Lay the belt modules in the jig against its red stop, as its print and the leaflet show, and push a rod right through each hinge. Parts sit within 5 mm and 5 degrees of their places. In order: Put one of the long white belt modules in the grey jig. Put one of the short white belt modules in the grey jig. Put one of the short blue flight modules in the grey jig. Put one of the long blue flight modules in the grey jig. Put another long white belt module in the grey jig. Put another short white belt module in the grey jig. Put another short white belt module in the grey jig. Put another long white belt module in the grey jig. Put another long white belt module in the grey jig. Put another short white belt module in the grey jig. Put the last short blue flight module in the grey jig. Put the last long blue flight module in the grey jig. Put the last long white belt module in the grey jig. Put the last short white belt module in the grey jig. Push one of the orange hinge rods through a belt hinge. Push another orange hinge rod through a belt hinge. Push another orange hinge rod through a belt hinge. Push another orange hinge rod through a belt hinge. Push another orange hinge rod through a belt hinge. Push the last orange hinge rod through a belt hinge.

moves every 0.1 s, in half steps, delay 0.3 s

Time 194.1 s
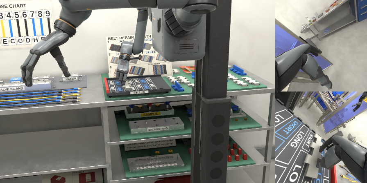C518 R475636705478598497495496400010t516527623i525562624m506545564r486543556e514508723 L433562483500600501585500552096t517513622i529394623m506393625r482393621e541508476

Rt501492500i501513501m500500506r500499505
Rt501494500i501511501m500500506r500499505
R500498500i501509501m500500505r500499505
R500486500m500499504r500499504
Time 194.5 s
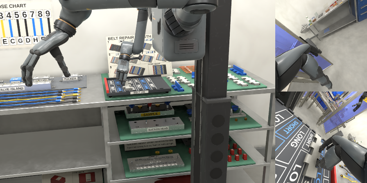C518 R475636705478598497495496400017t516522623i525568624m506544567r487542560e514508723 L433562483500600501585500552096t517513622i529394623m506393625r482393621e541508476

R500472500t500500501i500503500
R500462500t500510499i499490498m500500499r500500499
R500458500t501519497i498480496m500500497r500500497
R500456498t501520495i498480495
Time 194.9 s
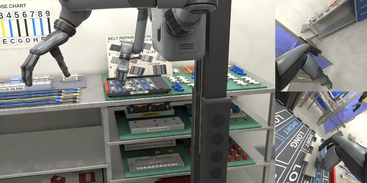C518 R475635705478598497495496400025t517518623i526577625m506544574r487541566e514507722 L433562484500600501585500552096t517513622i529394623m506393625r482393621e541508476

R500466500t499495501i500504502m500500502r500500502
R500484500t499487503i501512504
hold
R500500500r500500501
